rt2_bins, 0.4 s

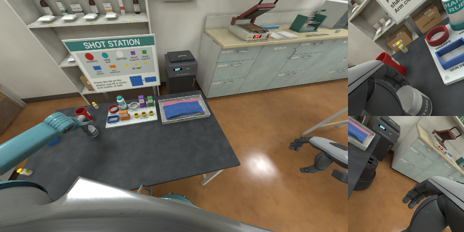R 357 -377 203, 0 0 -100, 100 -1 0, 62, tips 15 8 124, 21 86 125, 4 85 125. L 365 559 49, 0 0 -100, -72 -70 0, 63, tips 15 -8 125, 21 -86 126, 4 -87 125. Base. Camera 125 17 608, 61 14 -78, 22 -98 0

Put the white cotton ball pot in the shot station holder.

0 128 128 128 128 128 128 88 128 128 128 128 128 128 128 128 128 128 128 126 128 128 128 89 128 126 128 128 130 128 128 130 128 128 128 128
